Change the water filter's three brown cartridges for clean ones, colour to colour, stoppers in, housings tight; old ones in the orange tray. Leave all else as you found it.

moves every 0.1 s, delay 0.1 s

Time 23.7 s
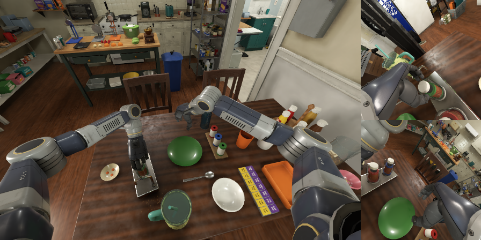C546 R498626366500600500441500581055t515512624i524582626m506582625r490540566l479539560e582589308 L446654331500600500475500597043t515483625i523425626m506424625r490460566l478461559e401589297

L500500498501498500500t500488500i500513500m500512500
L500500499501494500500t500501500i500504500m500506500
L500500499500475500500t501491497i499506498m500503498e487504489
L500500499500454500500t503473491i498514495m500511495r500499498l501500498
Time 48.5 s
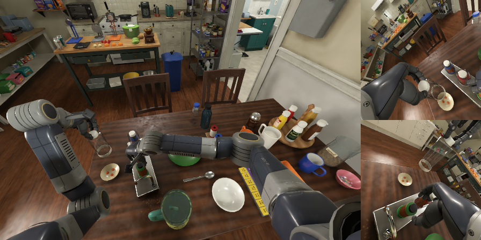C546 R446653331500600500413500550055t515512624i524582626m506582625r490540566l479539560e548600313 L405615342500600500518500402023t514473624i525435625m505435625r490457556l478458551e427627278

R502513498
R501526498
R501529499e498510494
R501524499
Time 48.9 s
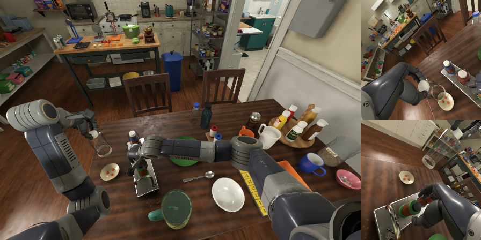C546 R446662331500600500413500550055t515512624i524582626m506582625r490540566l479539560e547603311 L405615342500600500518500402023t514473624i525435625m505435625r490457556l478458551e427627278

R501514499 Lt507458480i495524490
R501504499
hold
hold
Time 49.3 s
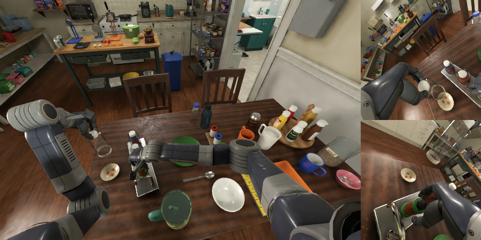C546 R446666331500600500413500550055t515512624i524582626m506582625r490540566l479539560e547605310 L405615342500600500518500402024t516473624i522434625m505435625r490457556l478458551e427627278

Rt500509500i500492500m500492500
R501499499500499500500t500513500i500488500m500488500
Rt500512500i500488500m500488500
Rt500510500m500490500
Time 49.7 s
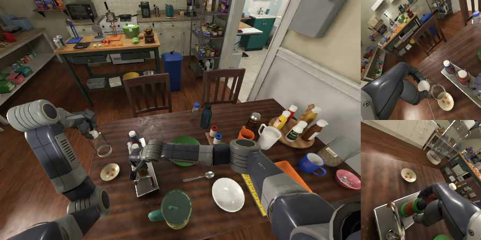C546 R446666331500600500413500549038t515520625i524573626m506573626r490540566l479539560e547605310 L405615342500600500518500402024t516473624i522434625m505435625r490457556l478458551e427627278

Rt500506499i499495499m500497499r500500499
Rt502524493i498488497m500491496r500500497l500500498
Rt504540484i498480493m500483492l501500497 Lt504458480
R501497499500501501500t505543481i498477492m499480491r500500497
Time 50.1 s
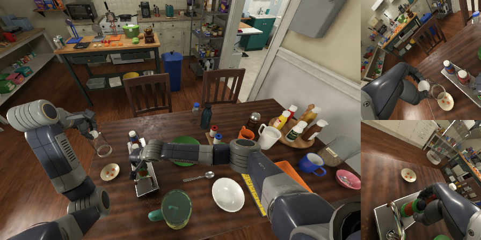C546 R446666331500600500413500549035t515522624i524572626m506572625r490540564l479539558e547605310 L405615342500600500518500402024t516473624i522434625m505435625r490457556l478458551e427627278

R501487499t505543481i497474492m499478491r500500497l501501497
R504477499500501500500r500500497
R516475498500507500500r500500497l500500498 Lt503458480
R531478495500513500500r500500497l500500498e525499499
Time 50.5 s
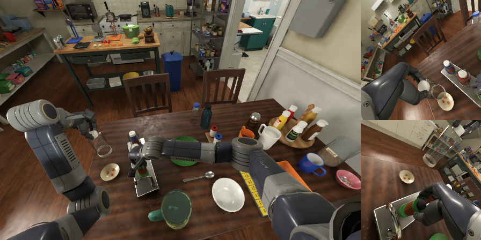C546 R449658331500600500416500554034t515523624i523572626m505571625r490540561l479540555e551604311 L405615342500600500518500402024t516473624i522434625m505435625r490457556l478458551e427627278

R547481493500519500500e536504493
R558483493500523499500r500501498l500501498e541510486
R562487492500525499500e541513480
R563492491500526500500e540513475
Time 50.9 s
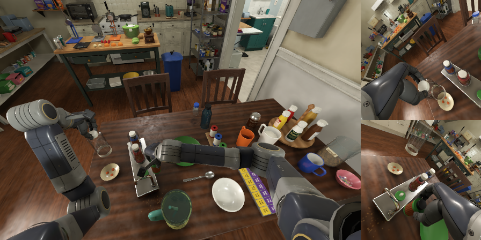C546 R472651328500600500438500578034t515523624i523572626m505571625r491540558l479541553e568607305 L405615342500600500518500402024t515473624i522434625m505435625r490457556l478458551e427627278

R563496492500526500500r499501498l500501498e539513471 L501499499
R563499492500526499500e537512468 Lt503459480
R564501492499526499500e535509466
R564501492499526499500r500502499e534506464
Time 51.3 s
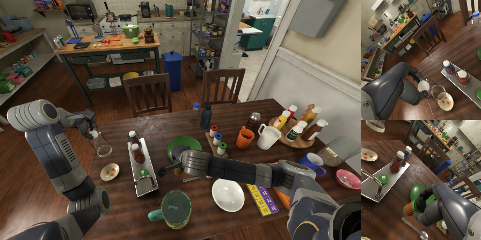C546 R500650326499600500473499596034t515523624i523572626m505571625r490541556l478542551e585612290 L405615342500600500518500402024t514473624i522434625m505435625r490457556l478458551e427627279

R564500491499526499500e532502462
R564500491500526499500e531498460
R564501491500525499500e529495458
R564501492499525499500e526494458
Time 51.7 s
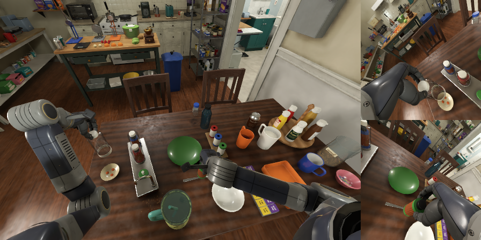C546 R527650322499600501512499599034t515523624i523572626m505571625r490543556l478542551e599612272 L405615342500600500518500402024t514473624i522434625m505435625r490457556l478458551e426627279

R563502492499526499500e522492458
R563503491499526499500e518490457
R563505492499525499500e514490457
R562506492500525499500e510491459
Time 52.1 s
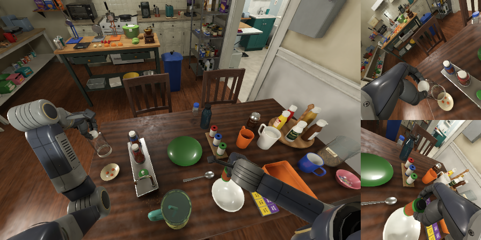C546 R555651319499600500549500587034t515523624i523572626m505571625r490543556l478542551e608608252 L405615342500600500518500402024t514473624i522434625m505435625r490457556l478458551e426627279

R562506492500526499500e506492463
R562506492500526499500e504492468
R562507492500525499500e509483478
R562507492500525500500e514473488
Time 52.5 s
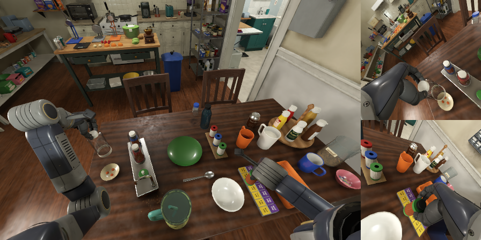C546 R583655317500600500579500561034t515523624i523572626m505571625r490543556l478542551e611602238 L405615342500600500518500402024t514473624i522434625m505435625r490457556l478458551e426627279

R562506492500525500500e508480490
R561505492500525499500e501494489
R561506492500526499500e498501493
R561506492500526500500e498503498
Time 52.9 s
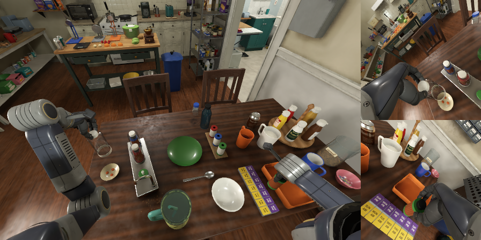C546 R611658314500600500597500526034t515523624i523572626m505571625r490543556l478542551e613597233 L405615342500600500518500402024t514473624i522434625m505435625r490457556l478458551e426627279

R561506492500525500500e499503502 Lt503459481i499524490m501520490
R558506492500524499500e500503507
R548505493500520499500e501501510
R535503495500514499500
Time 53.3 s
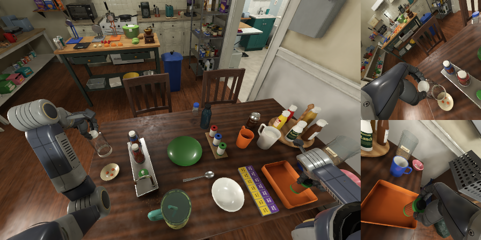C546 R636661311499600500600501490034t515523624i523572626m505571625r490543556l478542551e613598235 L405615342500600500518500402023t509473623i525436625m508433625r490457556l478458551e426627279

R518500497500507499500 Lt510460481m498521490
hold
Lt514460482m497522490
R498499499500500500500
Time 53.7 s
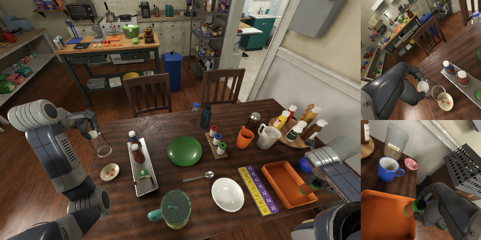C546 R641661310500600500599500484034t515523624i523572626m505571625r490543556l478542551e613599236 L405615342500600500518500402023t507472623i525437625m508433625r490457556l478458551e426627279

Lt515459481i495522491
hold
Rt504543481m500479492
hold
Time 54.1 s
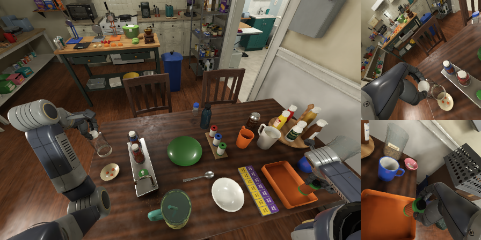C546 R641661310500600500599500484034t515523624i523572626m506571625r490543556l478542551e613599236 L405615342500600500518500402024t515474624i524435625m506435625r490457556l478458551e426627279

hold
hold
hold
R499499499t505542482
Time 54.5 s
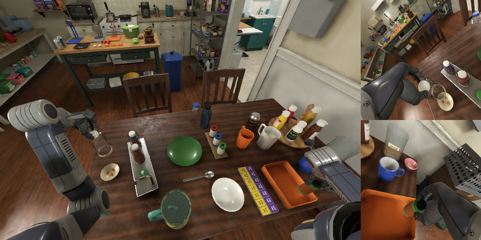C546 R641661310500600500599500484034t514523624i524572626m506572625r490543556l478542551e613599236 L405615342500600500518500402024t517474624i523434625m506436625r490457556l478458551e426627279

R498499499
Lt504458480
hold
hold
R499513499t505541482i497475492
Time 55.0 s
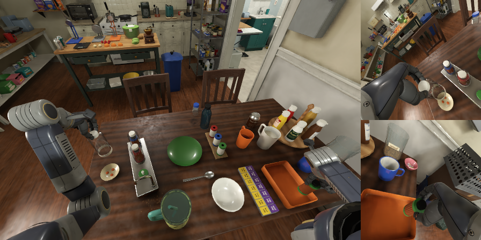C546 R640662310500600500599500484034t514523624i524572626m506572625r490543556l478542551e613599236 L405615342500600500518500402024t516474624i523435625m506436625r490457556l478458551e426627279

R499527499
R498528499e495510505
R499522499e497507505
R499517499e497507504
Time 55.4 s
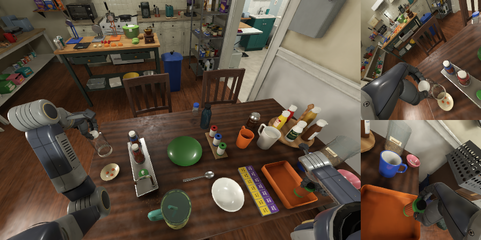C546 R640672310500600500599500484034t514523624i523572626m506571625r490543556l478542551e610603237 L405615342500600500518500402024t516474624i523435625m506435625r490457556l478458551e426627279

R499514499e497506503 L499499498
R499507499
hold
Rt505542482i498474492
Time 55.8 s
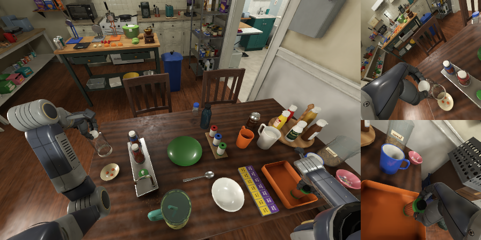C546 R640677310500600500599500484034t514523624i523572626m506571625r490543556l478542551e610605238 L405615342500600500518500402024t516474624i523435625m506435625r490457556l478458551e426627279

hold
Rt504533488i498480494m500484494
Rt501512498i498493499m500494499
R499500499500499500500t500499500i498501500m500501500
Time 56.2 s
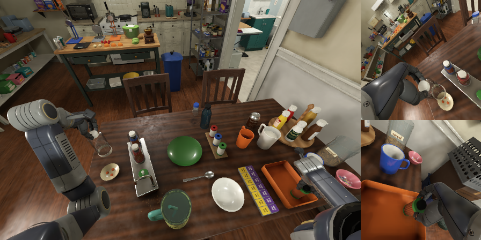C546 R640677310500600500599500484035t514522624i524572626m506572625r490543556l478542551e610605238 L405615342500600500518500402024t516474624i523435625m506435625r490457556l478458551e426627279

Rt500498500i499503500m500502500
R500499499500501500500t500498500i499504500m500503500
R500491499t500497500i500504500m500504500 Lt504458480
R500483499t501491500i500507500m500509500r500498504l500498504
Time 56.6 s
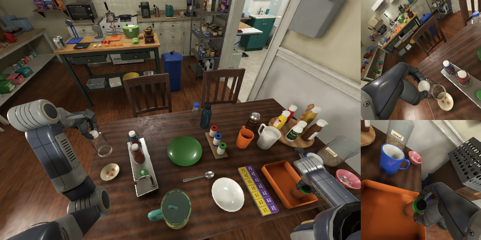C546 R640675310500600500599500484042t514519624i523576626m506575625r490543556l478542551e610604238 L405615342500600500518500402024t516474624i523435625m506435625r490457556l478458551e426627279

R500486498t501493500i501504500m500506500r500499504l500499503
Rt501497500i500501500m500501500r500498507l501498506
Rm500498500l501499503
Rt500501500r500500504l500500502
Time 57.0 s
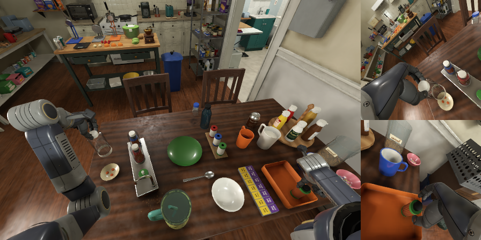C546 R640672310500600500599500483051t515513624i523580626m506580626r490540562l479539556e610603237 L405615342500600500518500402024t515474624i523435625m506435625r490457556l478458551e426627279

Rr500500502l500500502
Rr500500502
Rr500500502
Rr500500502l500500502
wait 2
R500499500500499500500t500509500i500491500m500491500l501500500
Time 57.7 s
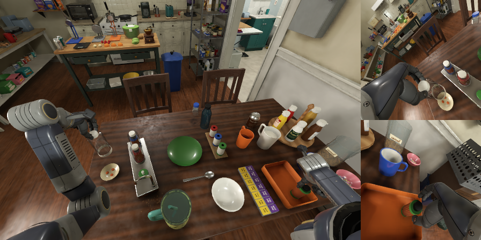C546 R640672310500600500599500483051t515514624i523579626m506579626r490541566l478539560e610603237 L405615342500600500518500402024t515474624i523435625m506435625r490457556l478458551e426627279

Rt500512500i501487500m500488500
Rt500512500i501486500m500487500
Rt500511500m500488500
Rt500509500i500493500m500494500
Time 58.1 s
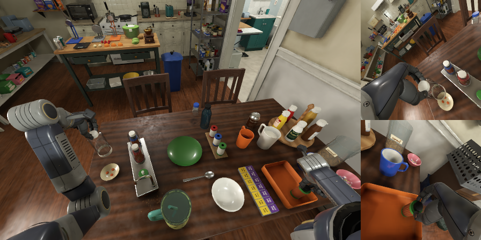C546 R640672310500600500599500484023t515527625i524565626m506565626r490541566l479539559e611603237 L405615342500600500518500402024t515474624i523435625m506435625r490457556l478458551e426627279

Rt500500499i499497499m500499499
R500500499500501500500t501515495i498490497m500492496r500500498l500500499
R500500499500502500500t503530487i497483493m499485492r500500497l500500497
R499499499t503531488
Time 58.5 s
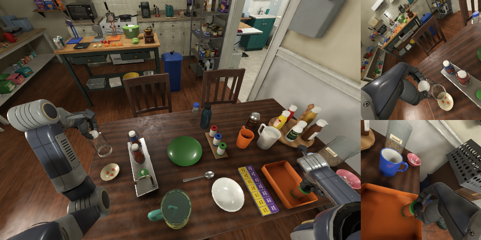C546 R641672310500600500599500483019t515528624i524562626m506563625r490541565l479539558e610603238 L405615342500600500518500402024t515474624i523435625m506435625r490457556l478458551e426627279

R499497499500499500500i497484494m499485493r500500497l501500497
R497488500r500500497
R493480503501498499500t504530488m500485494r500500497l501501498e505491500
R481478512501494500500r500500497l500500498
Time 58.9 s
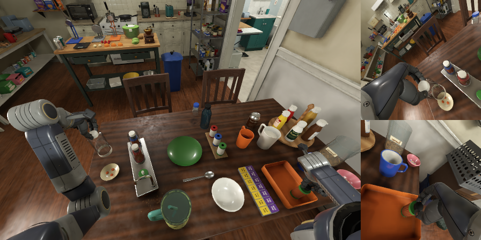C546 R639668311500600500599500485019t515529624i523562625m506563625r490540561l479540555e611601237 L405615342500600500518500402024t515474624i523435625m506435625r490457556l478458551e426627279

R468480522500490500500
R460480528500488500500t503529488i498484494r500500497l500500498
R456480530500487500500t503528489l500501498e504495526
R454483531500486500500e503495530
